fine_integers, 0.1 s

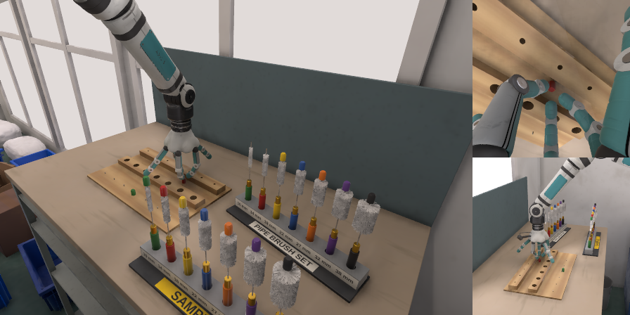R 604 264 47, -3 0 -100, -5 -100 0, 22, tips 0 -19 147, 112 -36 129, 11 15 147, -11 15 146, -106 -35 135. Base. Camera 288 -454 517, 52 71 -47, 81 -58 2
60418,26401,4731,31366,-740,-452,2170,0,-1867,14665,11228,-3648,12935,1130,1549,14673,-1110,1505,14618,-10648,-3500,13479,0,0,0

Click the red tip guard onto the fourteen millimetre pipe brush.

60489,26368,3191,31377,-877,-661,1443,0,-1367,14665,11238,-3660,12924,830,1149,14673,-810,1205,14718,-11248,-3700,12879,2,-1,-1
